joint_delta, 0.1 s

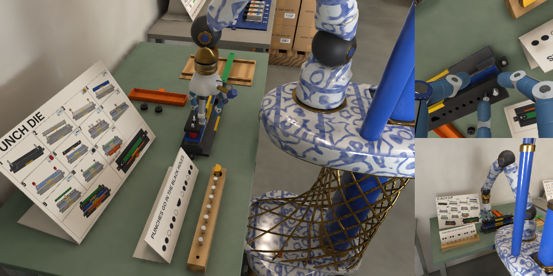R joints -54 20 -34 128 18 36 -23, 383 136 969, 1 -1 -100, 87 50 0, 39, tips 0 -28 147, 24 14 147, -24 14 147. Torso joints 593. Base. Camera 233 855 1530, 15 -73 -66, -98 -20 0

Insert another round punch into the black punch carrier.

R446527520470517504564499t500500500i500500500m500500500 B500500500
